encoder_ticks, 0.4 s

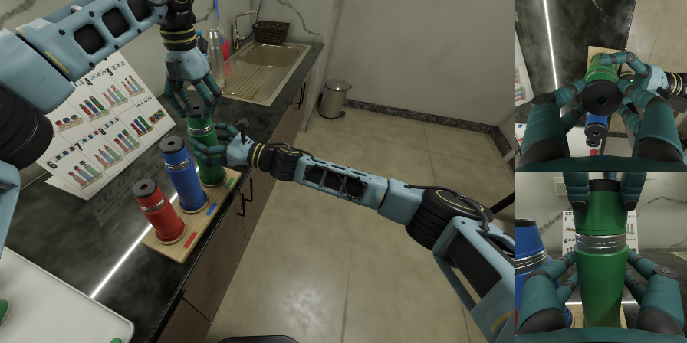R joints 63 26 -79 89 5 5 151, 568 122 1021, 42 91 0, 91 -42 0, 60, tips 19 -38 131, 19 38 131, -19 38 131, -19 -38 131. L joints 108 18 -87 56 -80 106 -68, 570 127 1107, 0 0 -100, -31 -95 0, 39, tips 19 28 130, 19 -27 131, -19 -27 131, -19 28 131. Torso joints 668. Base. Camera 134 -2 1367, 68 -2 -74, -3 -100 0
2765,2343,1147,3060,2106,2101,3763,60,19,-38,131,19,38,131,-19,38,131,-19,-38,131,3274,2251,1056,2687,1135,3255,1273,39,19,28,130,19,-27,131,-19,-27,131,-19,28,131,668,0,0,2048

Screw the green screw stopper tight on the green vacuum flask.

2764,2343,1148,3059,2107,2103,3763,45,19,-13,125,19,0,119,-19,0,119,-19,-1,120,3273,2252,1059,2690,1132,3257,718,24,18,13,126,19,-4,124,-19,-5,123,-19,5,123,667,0,0,2048
